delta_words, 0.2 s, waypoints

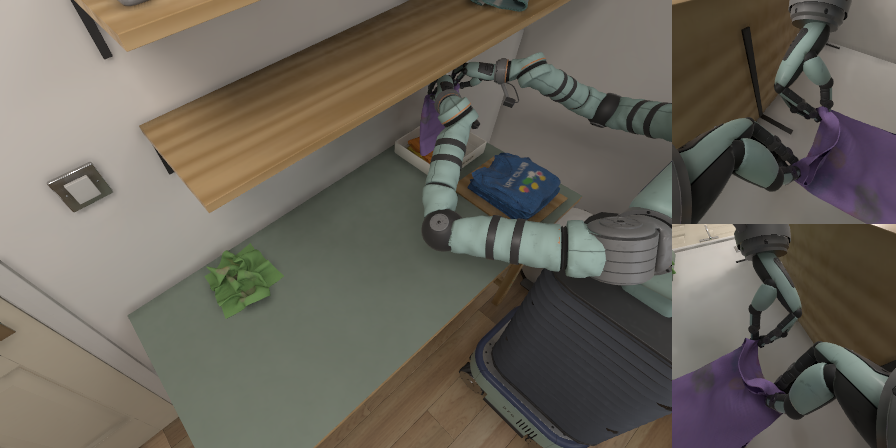R 292 632 996, -57 69 45, -77 -63 0, 0, tips 12 23 104, 16 36 103, 4 37 105. L 229 628 952, -26 68 69, -13 68 -72, 0, tips 13 -28 104, 18 -39 104, 3 -39 104. Base. Camera 1720, -5 78 62, 100 7 0

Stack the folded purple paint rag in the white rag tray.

R left 2 near 2 tipaway 0 close 1t502512497i501495497m500497498 L left 2 near 2 tipaway 0t501491498i499506498m500502499 B497549500
